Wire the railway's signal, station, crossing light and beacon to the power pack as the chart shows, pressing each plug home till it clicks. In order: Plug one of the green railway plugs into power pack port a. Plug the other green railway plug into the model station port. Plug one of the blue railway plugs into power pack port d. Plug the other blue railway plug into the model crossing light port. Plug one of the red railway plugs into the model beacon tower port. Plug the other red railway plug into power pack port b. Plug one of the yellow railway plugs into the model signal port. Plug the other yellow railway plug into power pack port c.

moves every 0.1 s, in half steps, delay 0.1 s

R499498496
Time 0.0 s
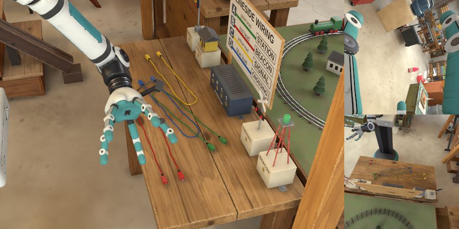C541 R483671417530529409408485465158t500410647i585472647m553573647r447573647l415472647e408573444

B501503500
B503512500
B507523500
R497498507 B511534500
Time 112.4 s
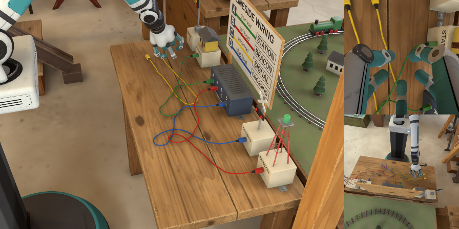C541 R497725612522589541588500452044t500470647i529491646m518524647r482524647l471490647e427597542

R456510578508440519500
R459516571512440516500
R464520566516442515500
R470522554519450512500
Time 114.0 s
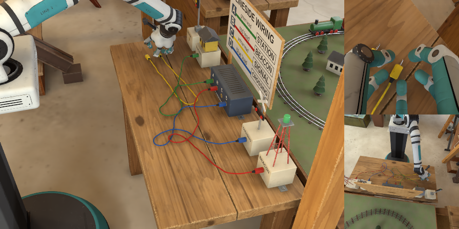C541 R486740639472579555596519521044t500470647i529491646m518524647r482524647l471490647e439628553

R502522501502502500500
R500518500
R500514498t500502500i499500500m499498500r501498500l502501500
R500506498t500503499i496501499m497496499r502497499l504502499
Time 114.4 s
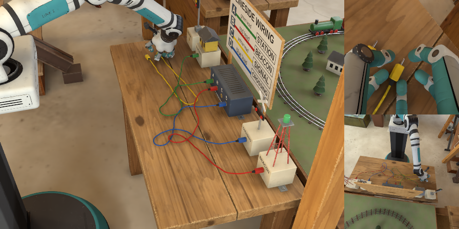C541 R487745639473578556596519520042t500471646i528491646m518524647r483523646l473490646e440634553

R500506498t500509496i487504494m492488494r507490494l512506494
R498506499t500518491i475508486m484479486r514480487l524509486
Rt500526485i466511476m479472476r520472477l533512476
Rt500521487i473509480m483477479r517473478l529512478
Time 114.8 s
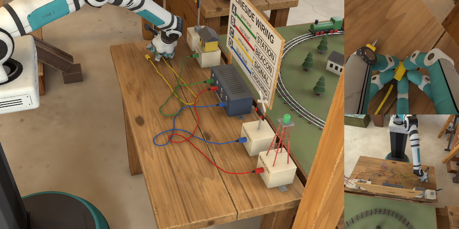C541 R487746640473578556596519520014t500484641i512496638m507510639r494515640l486491641e440635553

Rt500511494i486505491m488485487r509479485l521514483
Rt500504498i496502499m493491494r503486492l513512490
Rt500509494i490504493m489486487r507480485l519515483
Rt500512492i487505490m487484485r509478483l521515481
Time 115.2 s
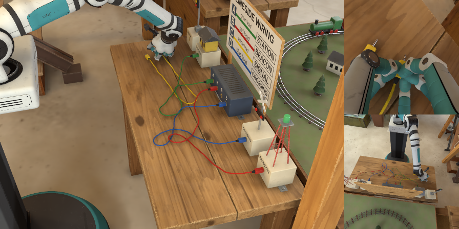C541 R487746639473578556596519520009t500488639i505497636m507508639r497514640l489490640e440635553

Rt500515490i484506487m485481482r511475480l525517479
Ri484506488
hold
R500496498l525517477
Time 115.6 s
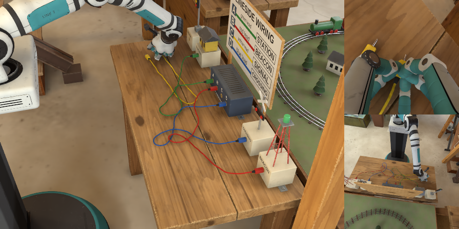C541 R487746639473578556596519520008t500489639i504498636m507508639r498513640l489491641e440635553

R499490496t500515490i484506487m485481481r511474478
R497482497
R498472499
R500464498
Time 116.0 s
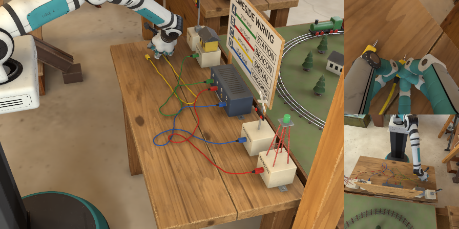C541 R487743639473578556596519520008t500489640i504498636m507508639r498513641l489491641e440632553

R499462496
R499462496
R500470498l524518477
R498484499
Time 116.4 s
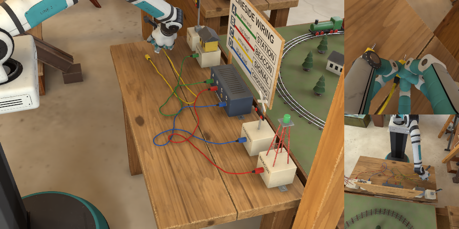C541 R487736639473578556596519519008t500489640i504498636m507508639r498514641l489491641e439627552

hold
hold
hold
R500492498500512500500
R502488501502524500500
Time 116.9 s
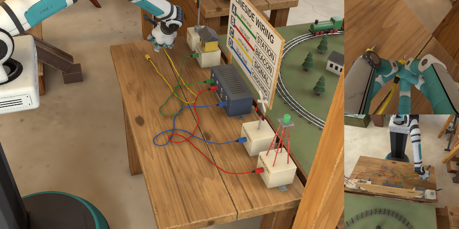C541 R487735639474578556596519518008t500489640i504498636m507508639r498514641l489491641e438625552

R506486509502538500500
R509490514502550500500
R512492518501556498500
R515498519501560496500l524518477
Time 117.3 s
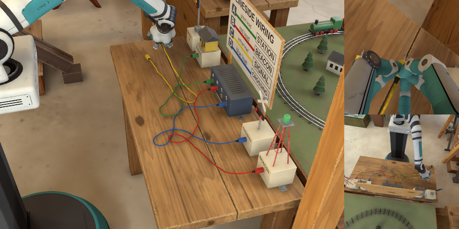C541 R489733642489578562598519493008t500489640i504498636m507508639r498514641l489491641e435619552

R518500523501562496500
R519504520501560494500
R516504517501552494500
R511504514499542496500
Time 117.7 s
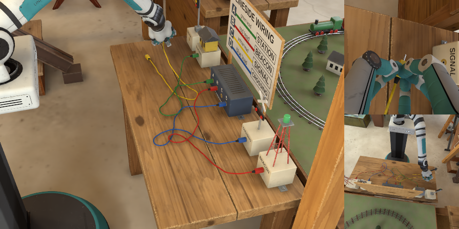C541 R495734647523577559583516447008t500489640i504498636m507508639r498514641l489491641e428615558

R511502512499538496500
R516504515503544493500l524519477
R519508518506554490500
R521510520509562488500
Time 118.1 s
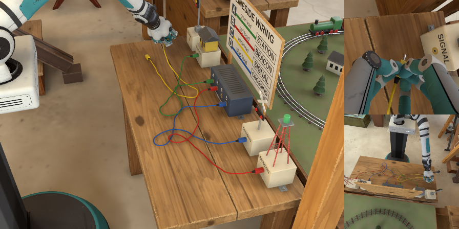C541 R499736650544576549562514422008t500489640i504498636m507508640r498514641l489491642e424619564

R523510519513568485500
R524510517515566486500
R526510513515560486500
R523506509514548489500
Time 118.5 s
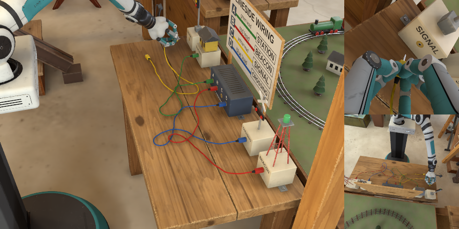C541 R505738654569567528520519404008t500489640i504498636m507508640r498514641l489491642e419632572

R517502504511530493500
R511498502507514494500
Rr510473477
hold
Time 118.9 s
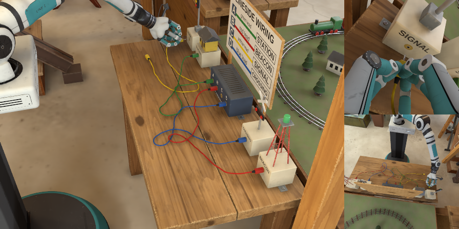C541 R509739655577562517502525403008t500489640i504498636m507508640r498514641l489491642e418639574

R500496498
hold
R504498499500502500500
R511498502500504500500
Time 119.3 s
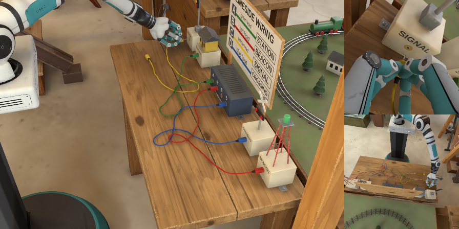C541 R510739655577561517501525403008t500489640i504498636m507508640r498514641l489491642e418640574

R515498503
R513496501502502500500l523519477
R510496500
R510498500
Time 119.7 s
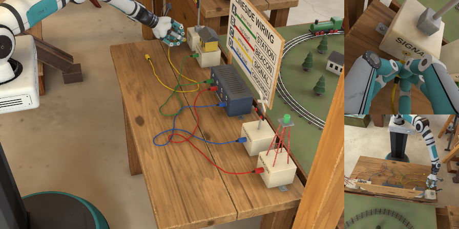C541 R513739656577561516500526403008t500489640i504498636m507508640r498514641l489491642e419643574

R508498500
R504496499r511474478l523520477
R501496498502500491500
R500498498505500476500
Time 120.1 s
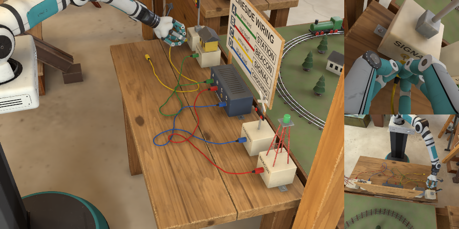C541 R514739656579559516500526403008t500489640i504499636m507508640r498514641l489492642e419645574

R497500497509500467500l524519477
R497498497510500465500l526514476
R498496499508500472500
R500494498505500485500t500516489i483506487m483479480r511473478l527515476
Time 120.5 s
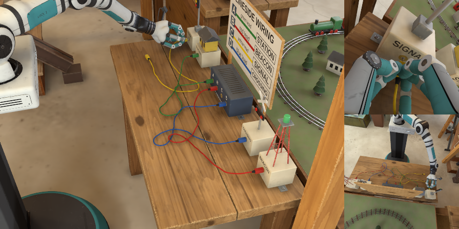C541 R513739657589541519506530405008t500489640i504499635m507508640r499514640l489492641e417649576

Rr511473478
Ri483506486m483479479
Rt500517488i483506485r511472477l527515475
R503498497i482506485m482478478l528516475
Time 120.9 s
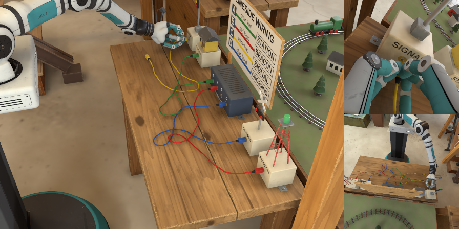C541 R513739657591537519507531405007t500489640i503499636m507508640r499514641l489492642e417651576

R506498499
R510496500
R510498500t500518487m482478477r512472476
R510496500
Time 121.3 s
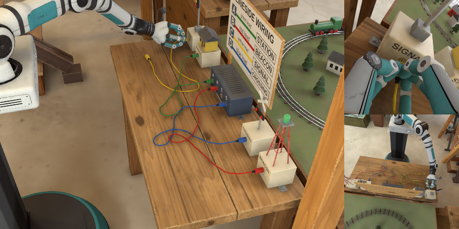C541 R514739657591537519507531405007t500489641i503499636m507508641r499514641l489492642e417652576

R512496499
R514496499
R516498500
R516498500
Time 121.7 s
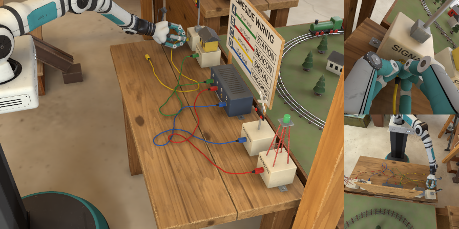C541 R515739657591537519507531405008t500490641i503499636m508508641r499514641l490492642e417653576

R516498500
R514498499
R516498498
hold
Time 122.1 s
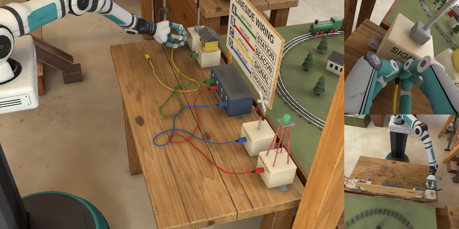C541 R516739658591537519507531405008t500490641i503499636m508508641r500514641l490492642e417654575

hold
R506498499
R497496497t500517487m482478477r512473477l528514475
R493496496t500511493i490503493m487484486r508479485l520511484
R495494495t500499501i505499504m497499499r498493498l504505498
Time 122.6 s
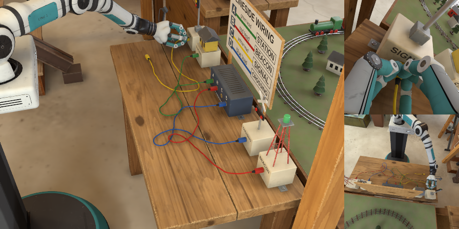C541 R516739657591537519507532405008t500489641i503499637m508507641r500514641l490492642e417653576

R493490496t500488505i519494509m505511505r489506505l489500504
R493486496t500489505i518495509r488506505l489500504
R491486496t500488504i519494508m505511504r485508505l486500504
R487488495t500496501i507498503m503505502r490505503l492501502
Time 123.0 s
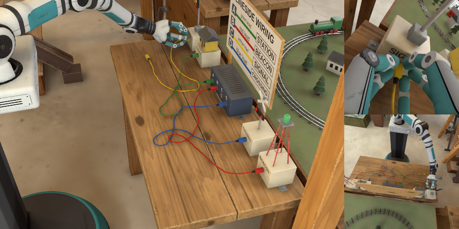C541 R515737657591537519507532405028t500478646i520494646m512517646r489520646l479492646e417650576

R484482493t500495500i506498501m503505501r489505502l494500501
R482478492t500495500i506498500m504505500r493505500l496499499
R480474492495494503500r498502499
R479472490486486509500t500497500r502500499
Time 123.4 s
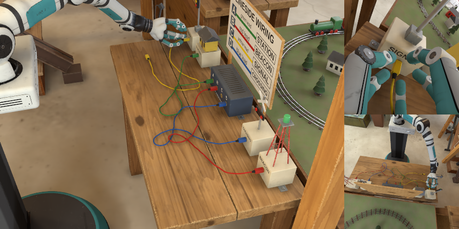C541 R511734656591537520508531405042t500472647i526492646m516522646r479525647l473491647e416645576

R474468485479476515500
R466468479473470518500
R461468474472464519500
R459472473472458519500
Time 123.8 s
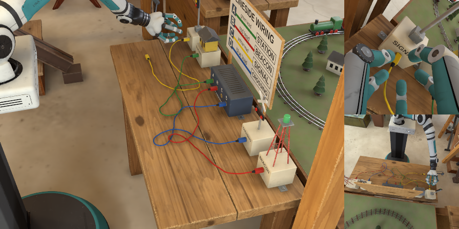C541 R504727653579553531527514405044t500470646i528491646m518524646r482524647l472491646e416622571

R458478469474454520500
R457482467474454520500
R458486469477454518500
R460490470479454517500
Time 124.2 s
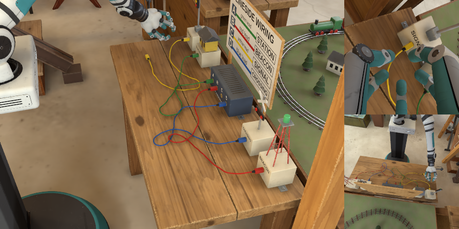C541 R494724647558569543557503418044t500470646i528491646m518524646r482524647l472491646e416607562

R460494468481452517500
R457496465486448518500
R458504462490446517500
R461506466495448513500
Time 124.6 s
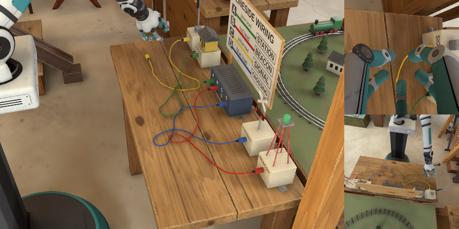C541 R485724641531580551584502445044t500470646i528491646m518524646r482524647l472491646e419600554

R462508468499450513500
R459514466501442514500
R459522464504436516500
R466530469506440515500
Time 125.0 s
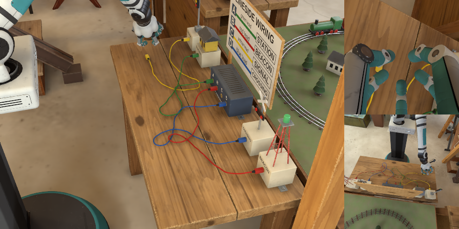C541 R475727634500582558598511484044t500470646i528491646m518524646r482524647l472491646e425601550

R474532477507450513500
R485528487506466509500
R494522491503482505500
hold
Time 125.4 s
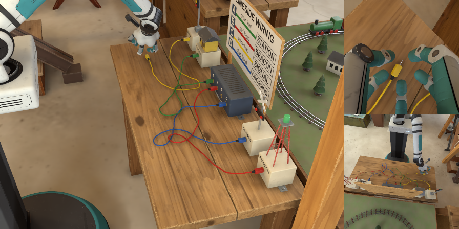C541 R471733631479579558598518511044t500470646i528491646m518524646r482524647l472491646e431609550

hold
hold
R500498498
R500502500
R508514506500502502500
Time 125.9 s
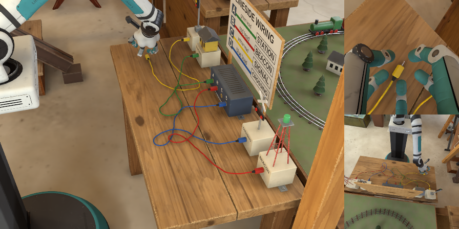C541 R471734631478579558598518512044t500470646i528491646m518524646r482524647l472491646e432609550

R512526509500506502500
R512530507500506500500
R508528506500506500500
R505526503502506500500
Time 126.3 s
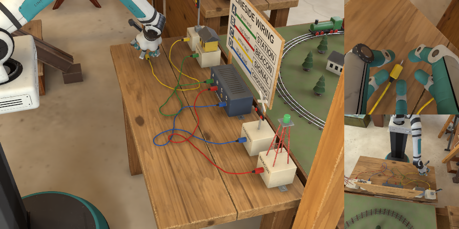C541 R473739633479579558598519509044t500470646i528491646m518524646r482524647l472491646e433614551

R502522501502506500500
R500518500500504500500
R500512500t500502500i499501500m499499500r502498500l501500500
R500508498t500503499i496501499m497497499r503497499l504501499
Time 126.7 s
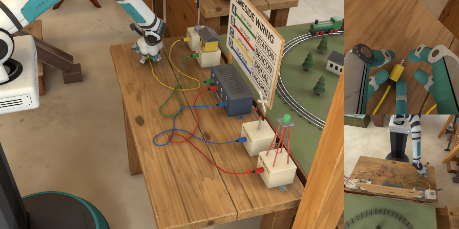C541 R474745634481578559598520505043t500470646i528491646m518524646r483523646l472491646e435619553

Rt500510496i486505494m491488494r508489494l513505495
R498504499t500519490i474508485m484478485r514479486l524510486
R498502499t500527484i465511475m479470475r520471475l533512476
Ri473509480l528512478
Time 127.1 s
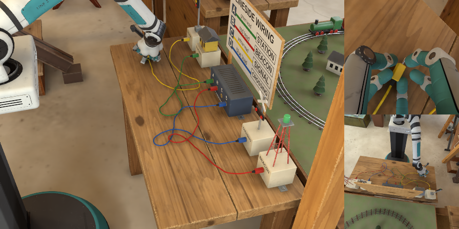C541 R474746634481578559598520505012t500485640i511496638m507509638r495515640l486491641e435620553

Rt500510494i488505492m489486488r508480485l520514484
Rt500503498i496502498m494493495r503486492l512512491
Rt500506496i492503495m492489492r506483489l515513488
Rt500511493i487505490m488485486r509479483l520515482
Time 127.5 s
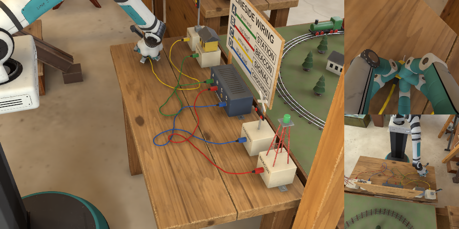C541 R474746634481578559598520505008t500488639i505497635m506508638r497513639l489490640e435620553

Rt500512492i486506489m488484485r510478482l521515481
Rt500515491i484507487m486482483r511475480l524516480
hold
hold
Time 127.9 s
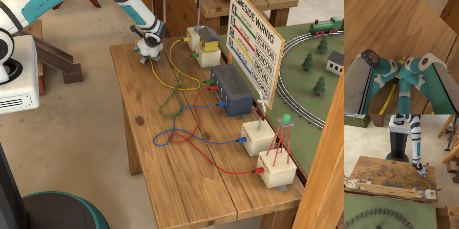C541 R474746634481578559598520505007t500489639i505498636m507508638r498513640l489490640e435620553

R498492499i484506487l524516478
R498484499r511475479
R500478498
R499470496
